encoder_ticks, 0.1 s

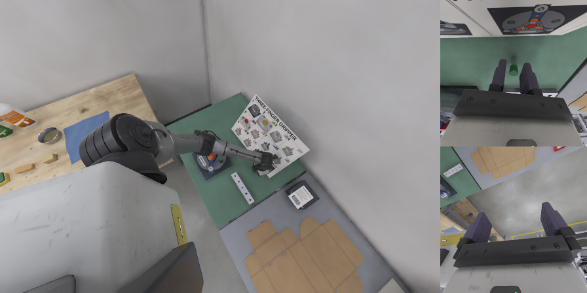R joints 13 122 6 122 127 -89 30, 318 -408 697, 0 0 -100, 0 -100 0, 94. L joints 24 21 -47 69 32 -75 33, 472 197 46, 0 0 -100, 1 -100 0, 28. Torso joints 652. Base. Head 70 66. Camera 180 56 918, 14 38 -91, 94 -34 0
2199,3440,2117,3439,3498,1032,2389,94,2317,2284,1518,2837,2416,1197,2420,28,652,0,0,2048,2844,2798

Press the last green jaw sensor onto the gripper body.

2199,3440,2117,3439,3498,1032,2389,94,2317,2284,1518,2837,2416,1197,2420,0,652,0,0,2048,2844,2798
